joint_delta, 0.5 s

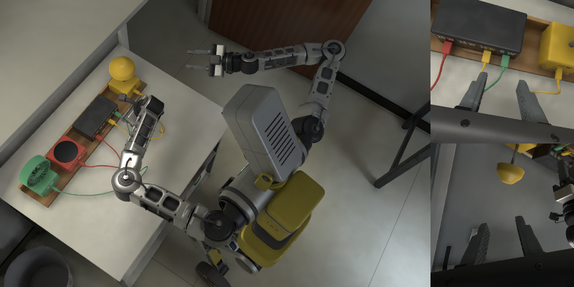R joints 116 71 -117 126 25 -22 -135, 517 -172 287, 83 52 -23, -56 67 -49, 40. L joints 86 19 -93 83 -126 78 -100, 593 73 104, 54 10 -83, 19 -98 1, 45. Torso joints 330. Base. Camera -14 519 1516, 19 -38 -91, -74 -66 12

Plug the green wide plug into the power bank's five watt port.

R514499491493518507488500 L593565554637585615512500
